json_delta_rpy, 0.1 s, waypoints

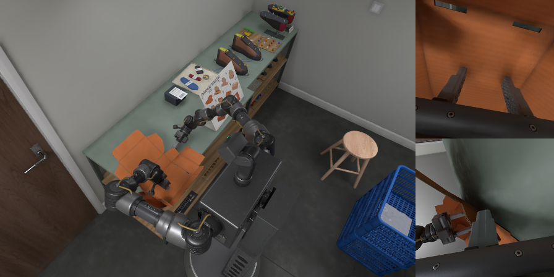R 578 -180 34, 1 89 -46, 2 -46 -89, 0. L 468 36 17, 1 -24 -97, 100 3 0, 58. Base. Camera -88 520 1443, 31 -52 -80, -81 -58 6

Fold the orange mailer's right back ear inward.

{"right": {"position": {"x": -38.9, "y": 26.5, "z": 22.2}, "rotation": {"roll": -0.1, "pitch": 0.4, "yaw": 0.1}}, "left": {"position": {"x": 1.1, "y": -1.0, "z": -12.1}, "rotation": {"roll": -0.3, "pitch": -0.5, "yaw": -0.4}}, "base": {"forward": 0.1, "left": 0.0, "turn_left": 0.0}}
